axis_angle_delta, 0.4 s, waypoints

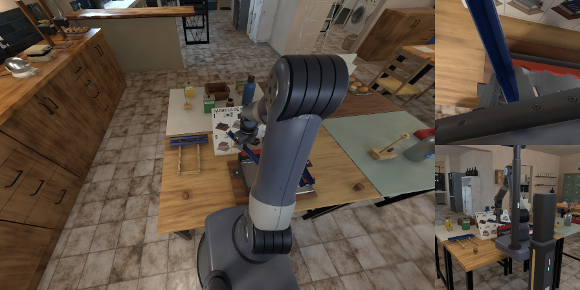R 447 -51 198, 1 1 -100, 45 -89 0, 28. Base. Head -8 52. Camera 15 143 793, 61 -9 -79, -14 -99 0

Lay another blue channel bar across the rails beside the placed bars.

position: -6.5 -12.9 0.1; rotation: -0.01 0.00 -1.00 26.4; gripper: 0.0
base: 0.0 0.0 0.0
head: 0.0 0.1
